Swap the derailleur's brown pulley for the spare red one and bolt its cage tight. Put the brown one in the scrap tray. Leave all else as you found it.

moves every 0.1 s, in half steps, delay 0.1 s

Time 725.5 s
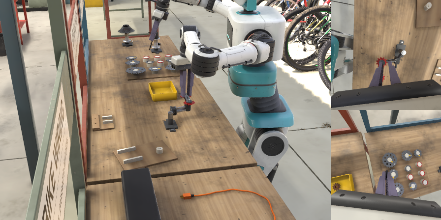C525 R478651793468594511516494598004e561609824 L515673655494600501414495450020e530611580

R536504373509444498500 L425492452517406523500
R536504375507444498500 L427492453523406522500
R538502374507444498500 L434492452526406519500
R539502372506446500500e448482462 L442492450525406515500
R536502373504448499500e445478455 L449492448526406511500
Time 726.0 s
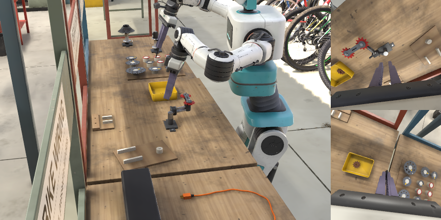C525 R488651759466594502464485592004e551607818 L495669642472596503486499401020e540613570

R536502373504448499500 L458492446527406507500
R538502374504448499500 L465492444528406503500
R538502374504450499500 L467492444528406503500
R540502374505454497500 L466492446530404504500
R540502374505460495500 L464492446530404504500
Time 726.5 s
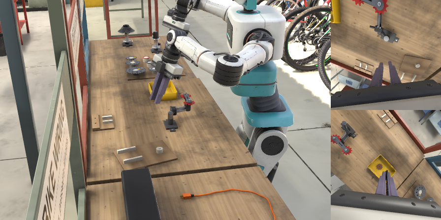C525 R498652724468594491425481563004e533602802 L483667628466594499567524430020e547615566

R540502376506464491500e445478391 L462494447530406504500e507496496
R541504378507468489500 L458494446530406504500
R541504378510472486500 L454492447530406505500
R543502379512476485500 L453492449530406505500
R543502379513480483500 L451494448530406505500
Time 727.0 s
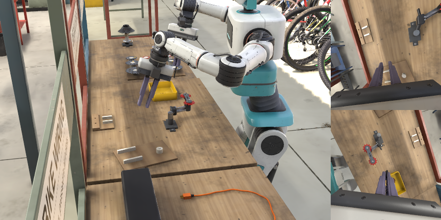C525 R508653689481598490407485534004e519597770 L472665613466594495592534518020e548615565

R545506381511482480500 L454492453527412507500
R540520392509482482500 L464494464521432507500
R533534411508486485500 L477496476513456505500
R520542447504492493500 L488498489505478503500
R507540481
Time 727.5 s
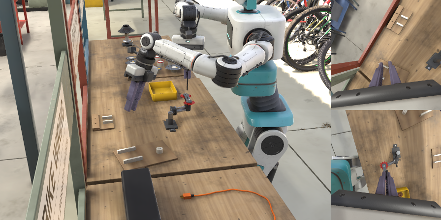C525 R519657659499600500401499517004e518598734 L461664602467594492556526579020e545616567

R498526500498500500500
hold
hold
hold
R500504500
